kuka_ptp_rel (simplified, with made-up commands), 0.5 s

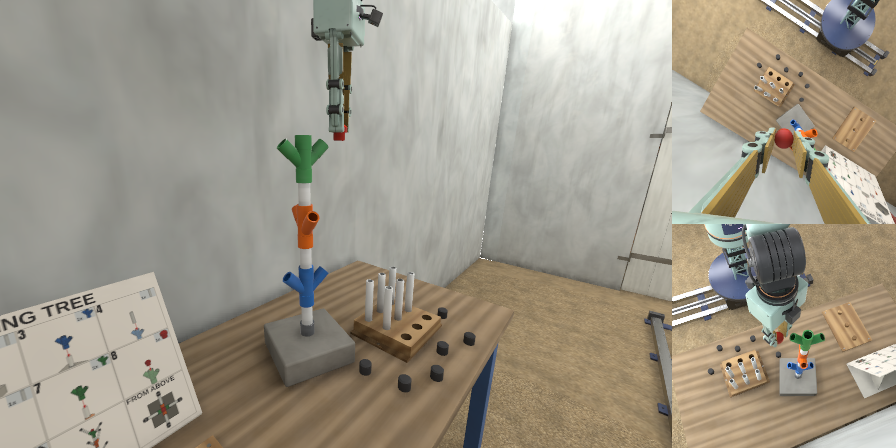R joints 4 46 61 0 72 -28, 992 -66 572, 1 0 -100, -41 91 -1, 34. Torso joints 157. Camera 511 494 534, 63 -73 -27, -75 -66 1

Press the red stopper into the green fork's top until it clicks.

PTP_REL {A1 -4.58, A2 1.30, A3 -6.36, A4 -0.02, A5 5.09, A6 5.26}
GRIP(0.9)
